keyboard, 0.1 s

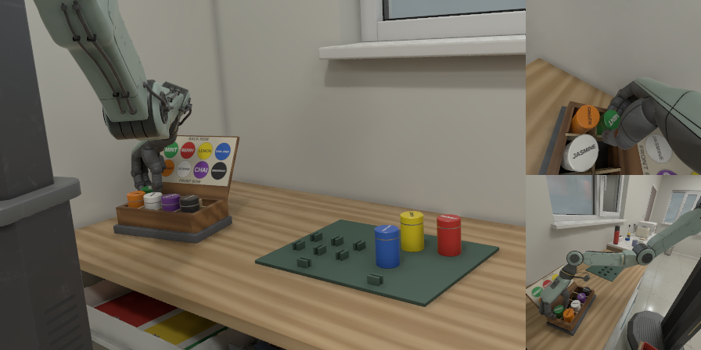R -315 384 1551, -2 100 0, -59 -1 81, 37, tips 19 27 149, 31 84 150, 8 83 150, -14 52 68. Base. Camera 1274, -2 23 97, 100 8 0

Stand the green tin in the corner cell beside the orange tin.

> x14 thumb 0 -15 3 index 1 7 1 middle 0 6 2
